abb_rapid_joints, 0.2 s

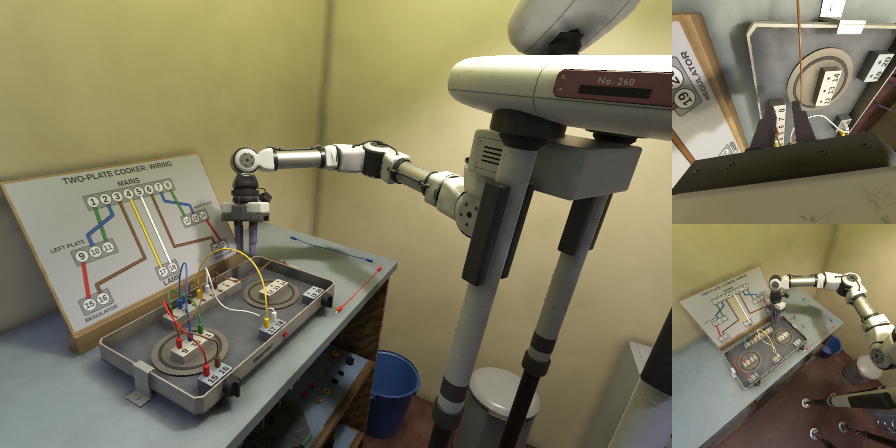R joints 2 96 -93 83 114 -85 -54, 629 389 113, -30 9 -95, -71 -69 16, 23. Torso joints 672. Base. Camera -227 710 539, 77 -53 -35, -54 -84 9
MoveAbsJ [2.3,96.0,-93.4,82.9,114.4,-85.4,-54.0], vmax, fine, tool0;
g_MoveTo 23.2;
Set_torso [672.1];
Set_base [0.0,0.0,0.0];

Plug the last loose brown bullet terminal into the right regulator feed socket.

MoveAbsJ [3.8,102.7,-97.5,89.1,109.6,-87.4,-41.9], vmax, fine, tool0;
Set_torso [673.3];
Set_base [0.0,0.1,0.0];
